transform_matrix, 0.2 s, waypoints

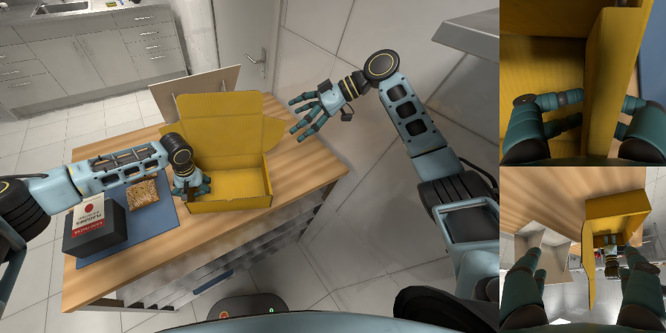R 567 -194 1122, 14 73 -67, -98 21 3, 112, tips 19 -66 131, 19 66 131, -19 66 131, -19 -66 131. L 482 142 900, 0 0 -100, -2 100 0, 4, tips 19 16 108, 19 -5 107, -19 -6 106, -19 15 108. Base. Head -6 52. Camera 129 -9 1481, 61 -7 -79, -11 -99 0
right matrix: -0.157 -0.978 0.136 0.567 -0.653 0.206 0.729 -0.194 -0.741 0.025 -0.671 1.122; gripper: 0.112; thumb: 0.019 -0.066 0.131; index: 0.019 0.066 0.131; middle: -0.019 0.066 0.131; ring: -0.019 -0.066 0.131
left matrix: -1.000 -0.020 -0.003 0.482 -0.020 1.000 -0.005 0.142 0.003 -0.004 -1.000 0.900; gripper: 0.004; thumb: 0.019 0.016 0.108; index: 0.019 -0.005 0.107; middle: -0.019 -0.006 0.106; ring: -0.019 0.015 0.108
base: 0.000 0.000 0.000
head: -0.106 0.907

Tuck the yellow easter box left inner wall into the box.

right matrix: -0.155 -0.978 0.137 0.567 -0.653 0.206 0.728 -0.193 -0.741 0.024 -0.671 1.122; index: 0.019 0.067 0.132; ring: -0.019 -0.066 0.132
left matrix: -1.000 -0.020 -0.001 0.482 -0.020 1.000 -0.005 0.142 0.001 -0.005 -1.000 0.901; gripper: 0.000; thumb: 0.019 0.012 0.106; index: 0.019 0.002 0.101; middle: -0.019 0.002 0.101; ring: -0.019 0.006 0.102
